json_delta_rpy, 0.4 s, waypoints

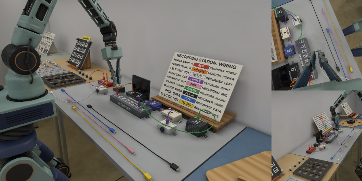R 461 -7 194, -3 -34 -94, -100 7 1, 12. Base. Camera -103 -822 533, 61 70 -37, 76 -64 3

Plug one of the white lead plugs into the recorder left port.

{"arm": {"position": {"x": 61.8, "y": 49.3, "z": 14.3}, "rotation": {"roll": 25.8, "pitch": -2.6, "yaw": 1.4}, "grip": 0.00}, "base": {"forward": 0.5, "left": 0.3, "turn_left": 0.0}}
